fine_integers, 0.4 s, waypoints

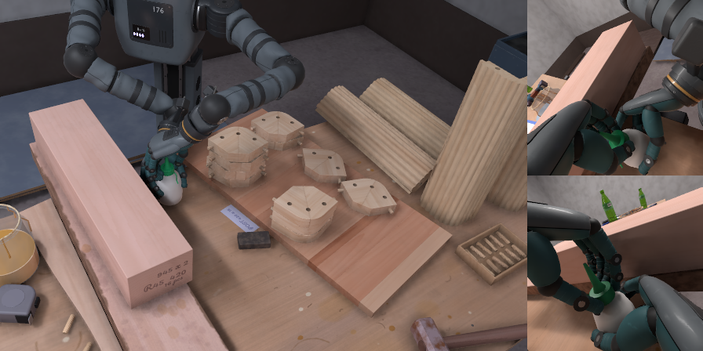R 467 177 43, 61 61 -51, 72 -70 1, 46, tips 29 16 124, 25 75 126, 6 78 124, -10 44 55, -22 42 51. L 465 173 103, -1 0 -100, -19 98 0, 16, tips 31 -33 122, 20 -68 125, 3 -60 124, -12 -60 122, -28 -62 109. Camera 1313 502 921, -74 -9 -67, -21 97 10
46699,17738,4312,-22441,-9601,-12935,4593,2871,1572,12357,2455,7482,12551,645,7848,12422,-1017,4373,5525,-2205,4219,5063,46478,17251,10319,2976,-31191,4,1573,3145,-3326,12237,2003,-6762,12540,299,-6038,12397,-1248,-5972,12190,-2770,-6179,10937

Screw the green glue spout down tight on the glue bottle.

46033,17573,3233,-22340,-9707,-12606,3102,1878,4610,11588,2259,5981,12203,544,6368,12049,-1027,4347,5562,-2165,4224,5080,46763,17510,10358,1091,-31421,-17,200,748,-5678,11216,2038,-4563,11738,435,-5303,12052,-1247,-5978,12188,-2763,-6175,10939
